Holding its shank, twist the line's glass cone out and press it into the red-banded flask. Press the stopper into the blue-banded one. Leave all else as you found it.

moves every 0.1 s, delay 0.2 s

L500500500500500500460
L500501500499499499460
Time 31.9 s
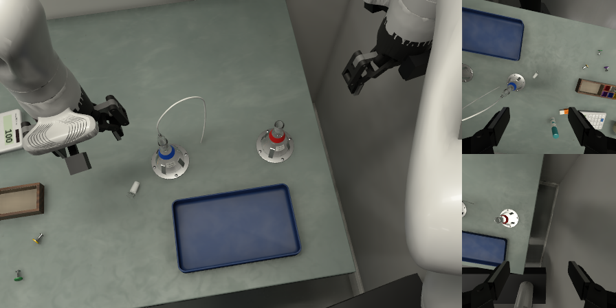C568 R560654346500600500594500534085e543569269 L440660320500600500406500465085e413580246

L501502501498498498460
L501505503496496496500
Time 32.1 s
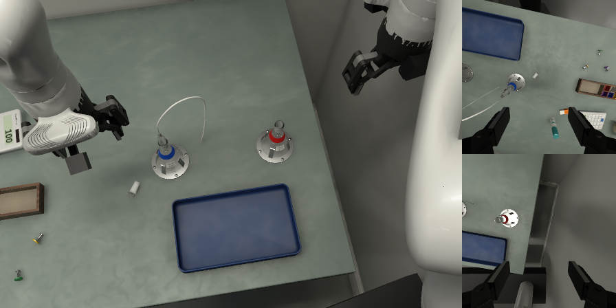C568 R560654346500600500594500534085e543569269 L440660320501600500406501465085e413580246

L502508505494493493460
L502511506492491490500
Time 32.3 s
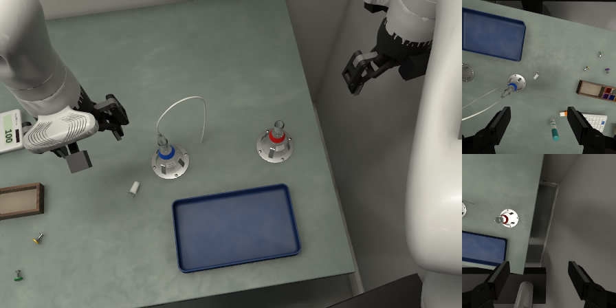C568 R560654346500600500594500534085e543569269 L441661321505600496408503461065e412582248

L504511507491490488500
L505511507490489488500
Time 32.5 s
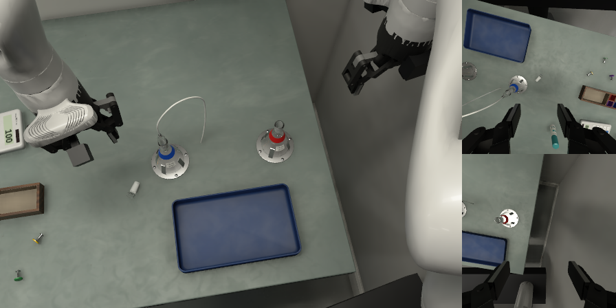C568 R560654346500600500594500534085e543569269 L441664322513599490412507454045e410586253

L504512507490489488500
L504512507490489488500
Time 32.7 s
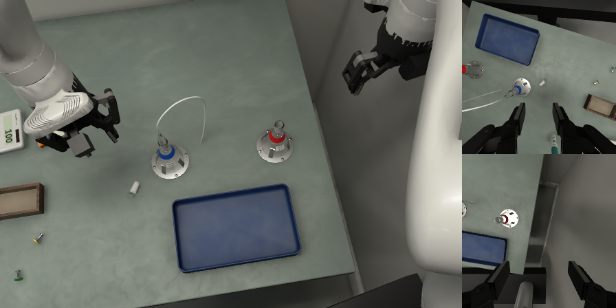C568 R560654346500600500594500534085e543569269 L442665323521597486416510448043e407591258

L503512508490489488500
L505513508490490487500
